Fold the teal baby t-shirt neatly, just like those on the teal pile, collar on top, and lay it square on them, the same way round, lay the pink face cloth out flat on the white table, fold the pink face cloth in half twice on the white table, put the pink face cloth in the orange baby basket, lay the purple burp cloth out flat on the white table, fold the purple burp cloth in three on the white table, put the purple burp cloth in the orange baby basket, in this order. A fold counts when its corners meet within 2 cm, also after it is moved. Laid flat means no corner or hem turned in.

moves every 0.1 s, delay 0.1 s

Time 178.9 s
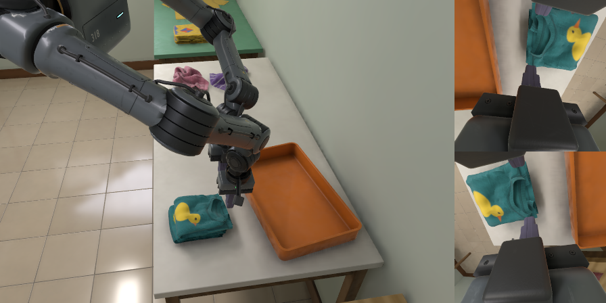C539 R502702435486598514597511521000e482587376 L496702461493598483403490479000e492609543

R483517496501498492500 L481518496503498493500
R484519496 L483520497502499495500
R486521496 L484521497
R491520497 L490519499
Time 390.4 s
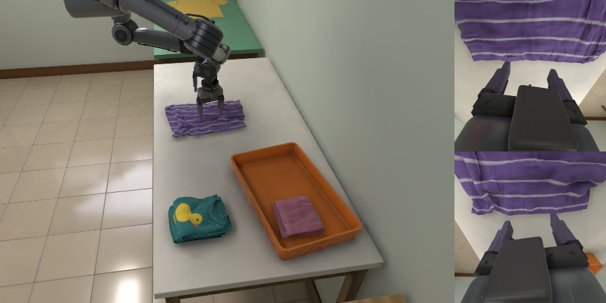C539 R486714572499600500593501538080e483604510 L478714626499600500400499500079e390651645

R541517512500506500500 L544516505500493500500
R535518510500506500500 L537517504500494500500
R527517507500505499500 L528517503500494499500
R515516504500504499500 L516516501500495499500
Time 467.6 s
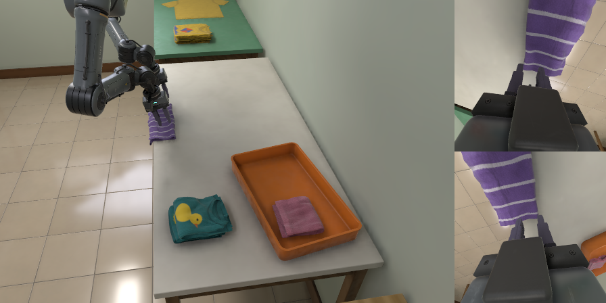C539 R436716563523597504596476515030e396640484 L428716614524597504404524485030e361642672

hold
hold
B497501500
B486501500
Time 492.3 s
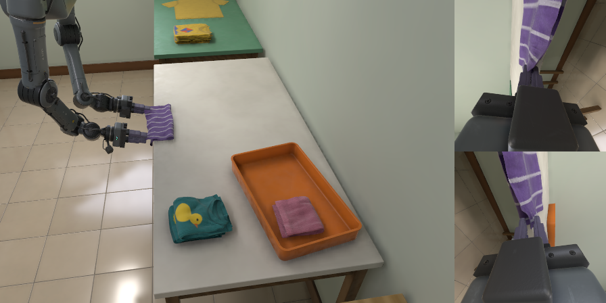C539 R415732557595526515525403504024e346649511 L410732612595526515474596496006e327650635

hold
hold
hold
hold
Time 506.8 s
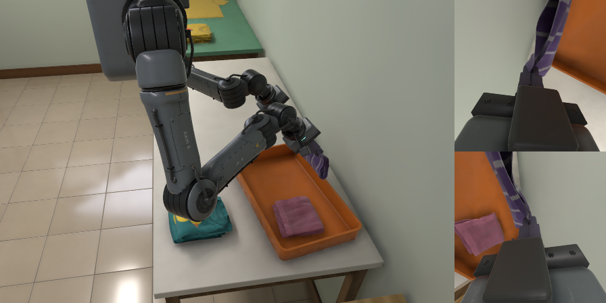C539 R574680470564574521570433523003e480646390 L557680519564574521430567476006e454650550

B505492500
hold
hold
hold
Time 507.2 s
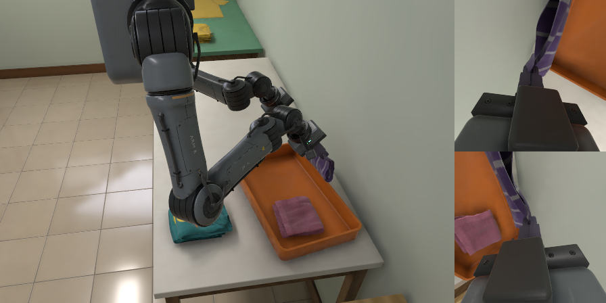C539 R576680468564574521570433523003e484646387 L559680517564574521430567476006e458650547

hold
hold
hold
hold
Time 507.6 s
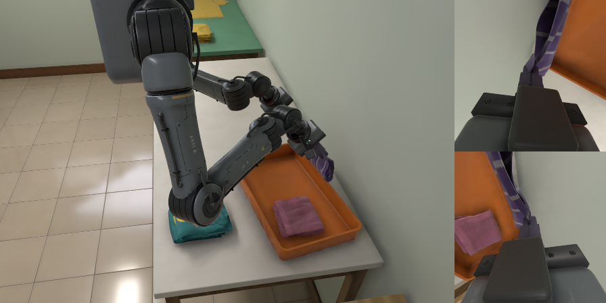C539 R576680468564574521570433523003e484646387 L559680517564574521430567476006e458650547

hold
hold
hold
R501503500 L501503500
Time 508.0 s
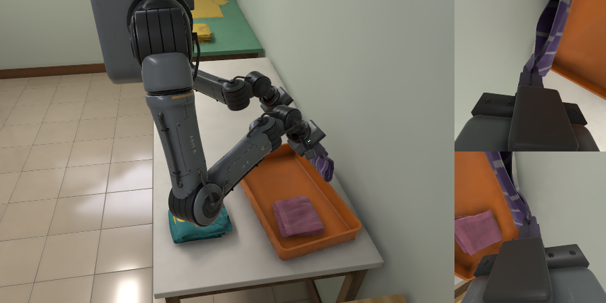C539 R576680468564574521570433523003e484646387 L559680517564574521430567476006e458650547

R501507499 L501507499
R501508499 L501508499
R501509499 L501508499
R502510499 L502510499
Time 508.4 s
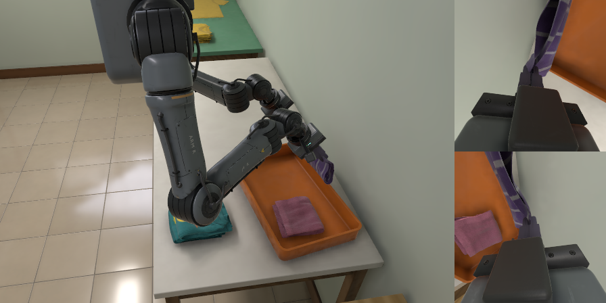C539 R576683468564574521570433523003e483646387 L560683517564574521430567476006e457650547

R502511499 L502511499
R501512499 L501512499
R502514499 L502514499
R502516499 L502516499
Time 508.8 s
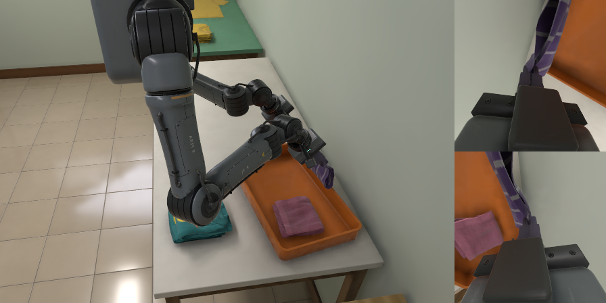C539 R577688467564574521570433523003e483646387 L561688516564574521430567476006e455650546

R502518499 L502518499
R501520500 L502520499
R501522500 L501522500
R502524500 L501524500
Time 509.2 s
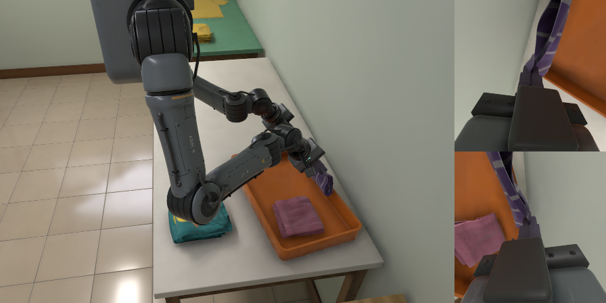C539 R578697467564574521570433523003e483647389 L562697516564574521430567476006e453651545

R502526501 L502526501
R501526501 L501526501
R500525500 L500525500
R496520498 L496520498
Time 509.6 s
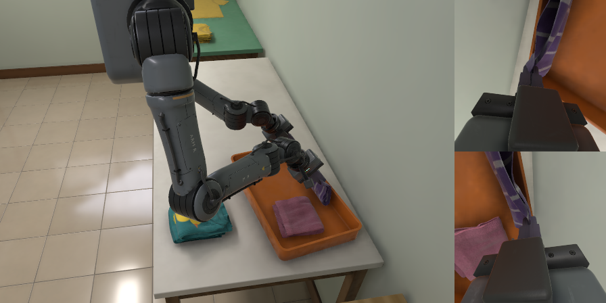C539 R579708467564574521570433523003e483647391 L562708516564574521430567476006e452651543

R492515497 L492514498
R488513496 L489513497
R487511496 L487513496
R486511495 L486513495
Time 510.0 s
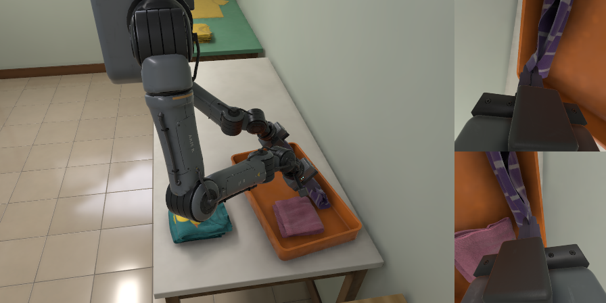C539 R574715466564574521570433523003e481648391 L558716515564574521430567476006e449651542

R485511495 L485513495
R485510495 L486512495
R487508496 L487512495
R489506496 L488512495
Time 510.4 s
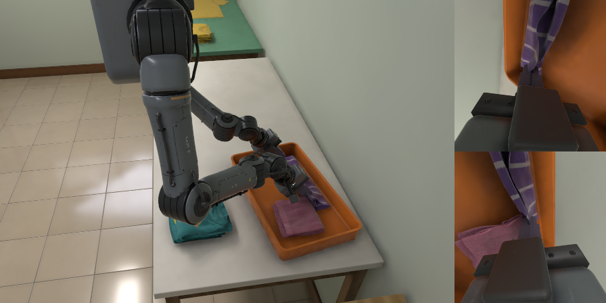C539 R568719464564574521570433523003e478648389 L552721513564574521430567476006e447651541

R490505497 L489511496
R492505498 L491508496
R493504498 L492507497
R494503498 L494506497
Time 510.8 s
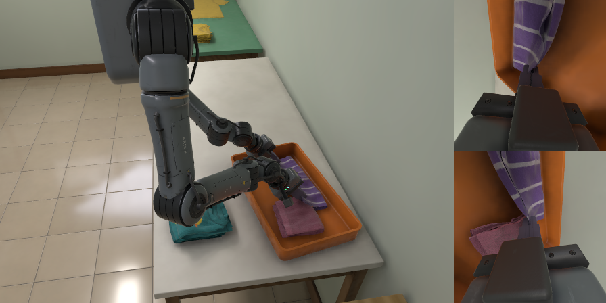C539 R564722463564574521570433523003e475647388 L548725511564574521430567476006e444651540

R495502498 L495505498
R496501498 L495504498
R497501499 L496504498
R497502499 L497503498
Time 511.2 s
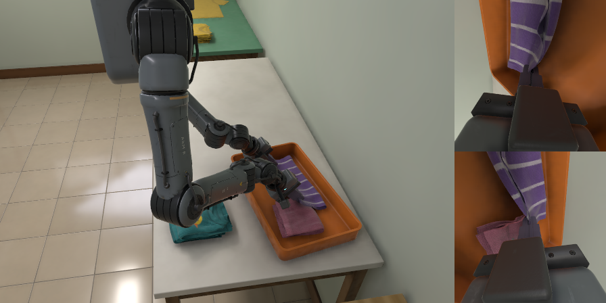C539 R562722462564574521570433523003e474647387 L545727510564574521430567476006e443651539

R498501499 L498502499
R498501499 L498502499
L498502499
hold
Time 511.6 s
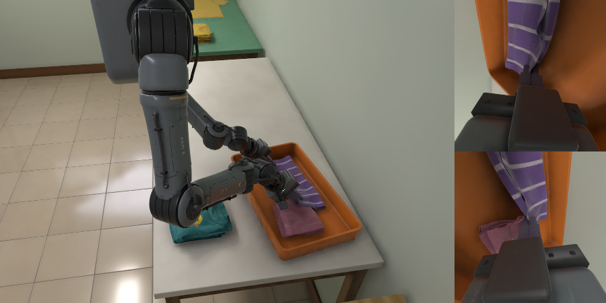C539 R561723461564574521570433523003e473647387 L544728510564574521430567476006e443651538

R499500500
hold
hold
hold
hold
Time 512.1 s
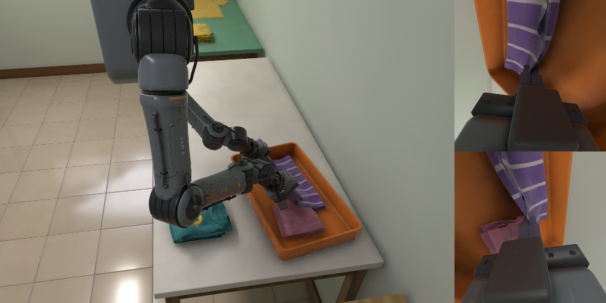C539 R561723461564574521570433523003e473647387 L544728509564574521430567476006e443651538

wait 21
R501499500
L501498501
R502499500 L502497501
R502498501 L502496501
R503497501 L504495501
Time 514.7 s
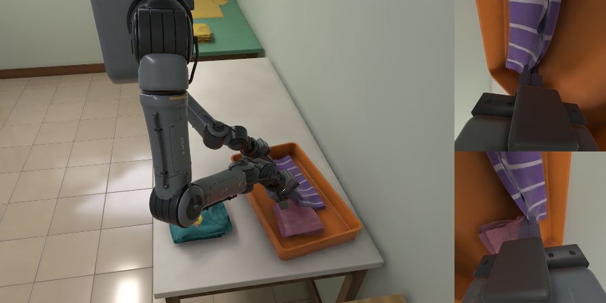C539 R562723461564574521570433523003e473647387 L545728510564574521430567476006e443651539

R504496501 L505493502
R506494502e500501504 L507491503
R508492503 L508489504
R510490504 L511485505
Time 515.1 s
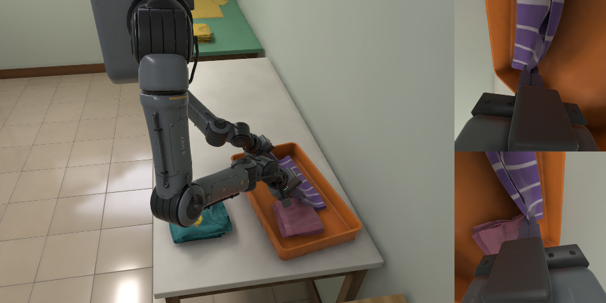C539 R564720462564574521570433523003e474647387 L547724511564574521430567476006e443651539

R514487504 L514482506
R518483506 L518477507
R519479507 L520472507
R516473506 L517467506
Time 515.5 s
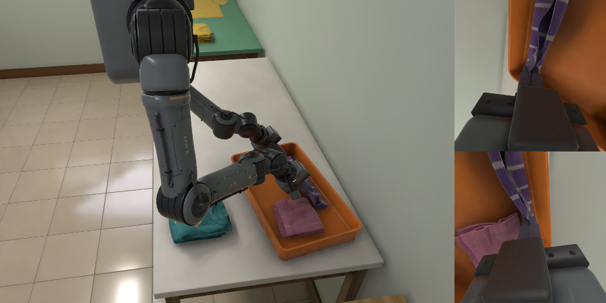C539 R571713465564574521570433523003e478647389 L555713514564574521430567477006e447651542

R512468503 L512465504
R507466501 L508465502
R505465501 L505466501
R502470501 L502471501
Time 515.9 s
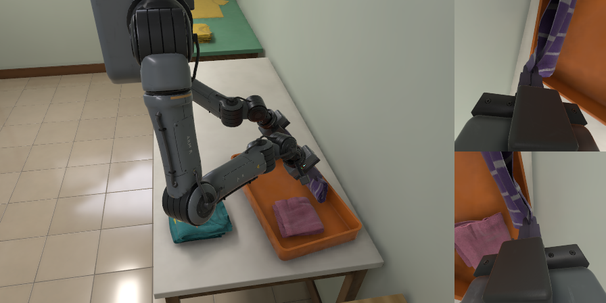C539 R575700466564574521570433523003e480647388 L559699515564574521430567476006e450651544

R500476500 L500476500
R498482499 L498482500
R497486499 L497485499
R497489500 L497488499
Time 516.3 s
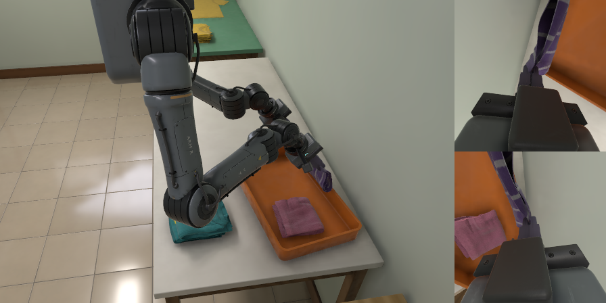C539 R575689466564574521570433523003e481646386 L559690515564574521430567476006e452650545

R497491499 L497491499
R497493499 L497493499
R497494499 L497494498
hold
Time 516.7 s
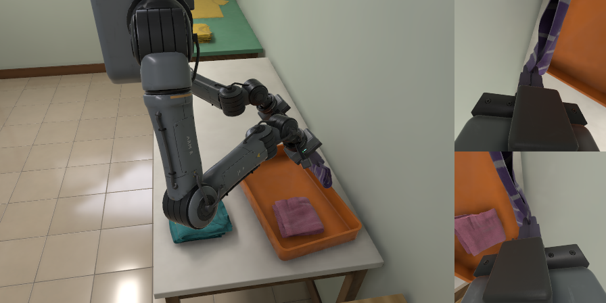C539 R573686466564574521570433523003e481645385 L557685515564574521430567476006e454650545

hold
R500500500
hold
hold
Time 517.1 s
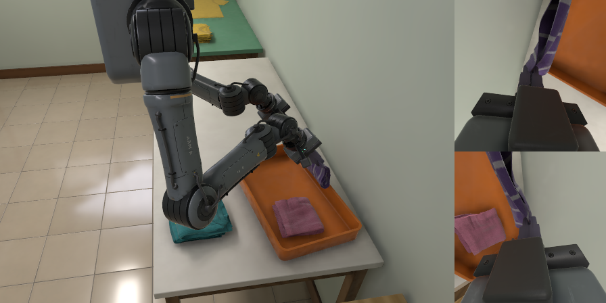C539 R573685465564574521570433523003e481645384 L557685514564574521430567476006e454650545

hold
hold
hold
hold
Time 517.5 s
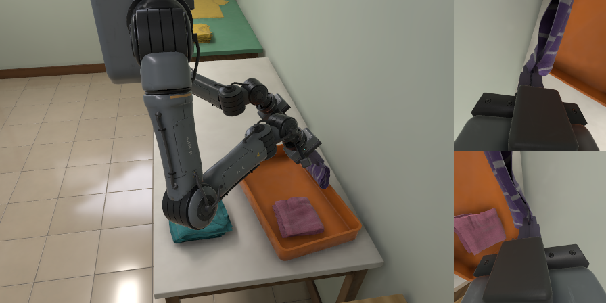C539 R573685465564574521570433523003e481645384 L557685514564574521430567476006e454650545

hold
hold
B498502500
B493506500
